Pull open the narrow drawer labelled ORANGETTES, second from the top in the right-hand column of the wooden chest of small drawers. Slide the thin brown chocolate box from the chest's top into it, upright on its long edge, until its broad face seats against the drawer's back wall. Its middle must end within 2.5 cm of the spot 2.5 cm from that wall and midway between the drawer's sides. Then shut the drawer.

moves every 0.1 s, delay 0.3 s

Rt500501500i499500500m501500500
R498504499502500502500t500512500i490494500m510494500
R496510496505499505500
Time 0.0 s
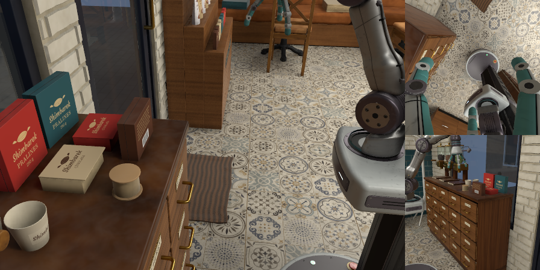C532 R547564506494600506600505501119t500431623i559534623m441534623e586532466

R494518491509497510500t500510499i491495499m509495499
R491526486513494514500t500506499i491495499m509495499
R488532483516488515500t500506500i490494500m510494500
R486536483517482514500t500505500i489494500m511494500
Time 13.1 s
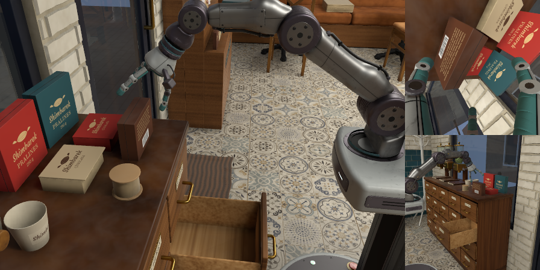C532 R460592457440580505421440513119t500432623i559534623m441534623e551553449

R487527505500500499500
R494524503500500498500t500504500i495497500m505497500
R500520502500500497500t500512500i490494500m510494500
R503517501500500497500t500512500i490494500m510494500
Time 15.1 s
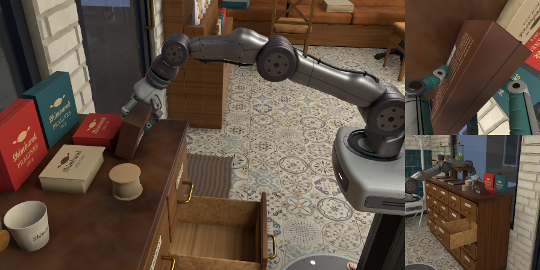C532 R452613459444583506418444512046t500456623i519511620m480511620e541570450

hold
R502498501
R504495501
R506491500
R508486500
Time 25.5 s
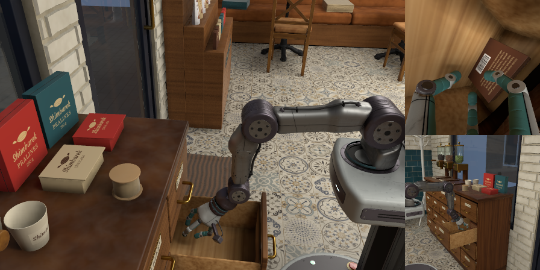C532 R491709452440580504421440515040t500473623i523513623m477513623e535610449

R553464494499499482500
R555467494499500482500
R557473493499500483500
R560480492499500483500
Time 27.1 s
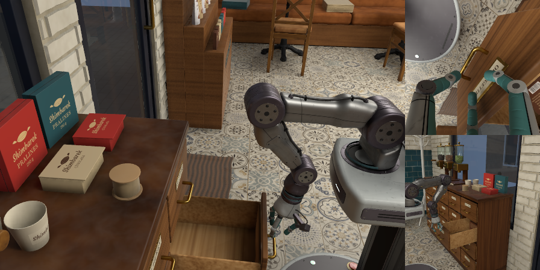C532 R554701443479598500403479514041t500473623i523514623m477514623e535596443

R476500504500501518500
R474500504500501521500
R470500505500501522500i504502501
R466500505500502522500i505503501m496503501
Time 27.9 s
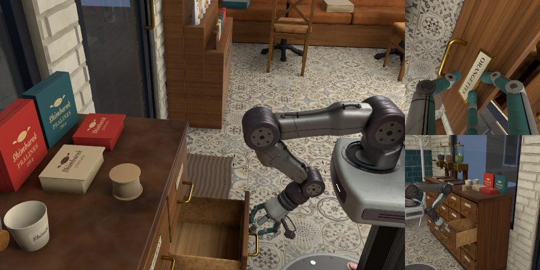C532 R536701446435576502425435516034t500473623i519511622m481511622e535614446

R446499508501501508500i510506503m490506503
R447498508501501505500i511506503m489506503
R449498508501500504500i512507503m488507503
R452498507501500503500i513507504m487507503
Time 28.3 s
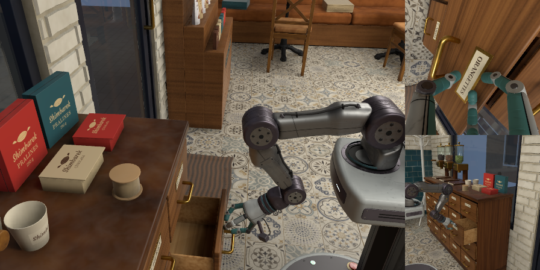C532 R516701448422563504439423516034t500473623i519511621m481511621e535615447

R459498506i513508504
R467498505i514508504m486508504
R474498504500500501500i514508504
R479498504i514508503m487508503
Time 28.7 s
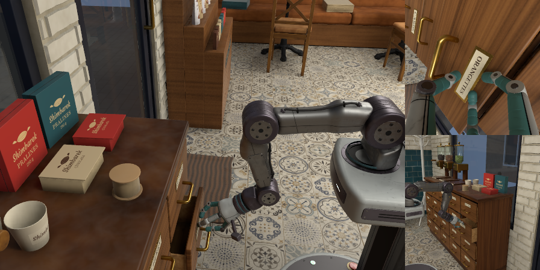C532 R497701451420559506442420515035t500473623i520512622m480512622e535611448

R484499503i514508503
R487499503
R489499502
R490499502i513508502
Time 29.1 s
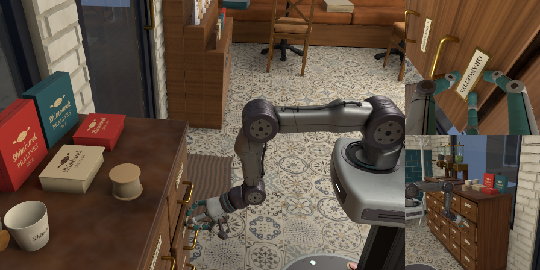C532 R489701452419559506442420515039t500473623i522513623m477513623e535610449

R490499502
R490499502
R491499501500500500500
Rm490506503
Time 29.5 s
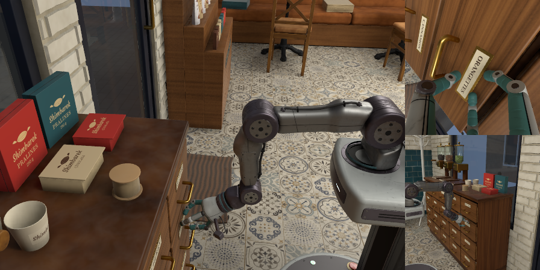C532 R486701453419559506443420515041t500473623i523513623m476514623e535610449

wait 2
R501500500500499498500t500488500i525514499m478512500
R512501498500499494500t500476500i538522495m465520497
R525504496501498490500t500467500i548528487m454526489
R535505496501497487500t500469500i534520489m468518491
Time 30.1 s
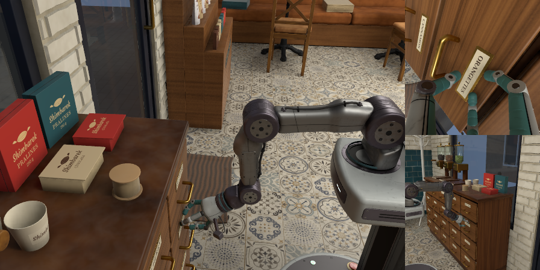C532 R486701453420559506442420515041t500473623i523513623m476514623e535610449

R533503496501498489500t500481499i507504500m492504499
R525502497501498492500t500491499i490494507m507496505
R514501499i487492508m510494506
R505500500500500498500t500500499
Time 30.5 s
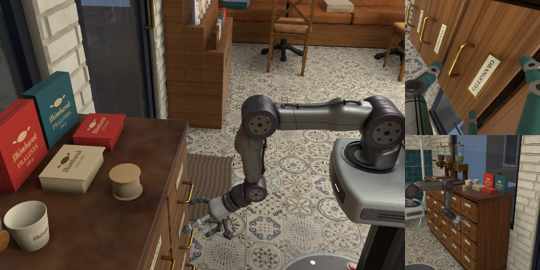C532 R496703451428569505432428512119t500439624i571541616m433539618e535606449

Rt500501500
hold
hold
hold
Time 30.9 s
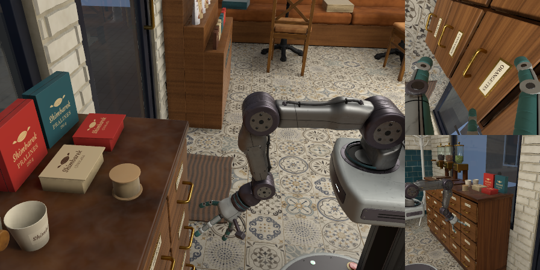C532 R503704450433574504427433510119t500431623i561535622m439535622e535605448

hold
hold
hold
hold
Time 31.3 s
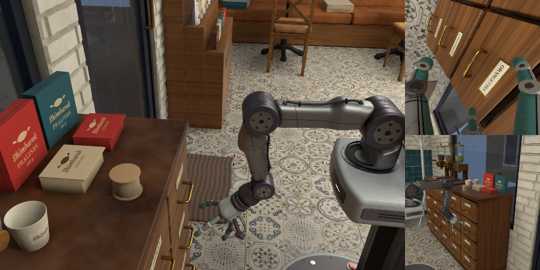C532 R503704450433574504426433511119t500431623i560535623m440535623e535605448

hold
hold
hold
hold
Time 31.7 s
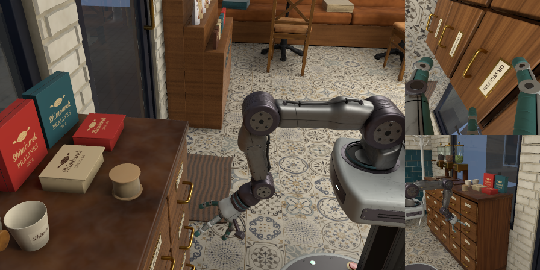C532 R503704450433574504426433511119t500431623i560535623m440535623e535605448

done
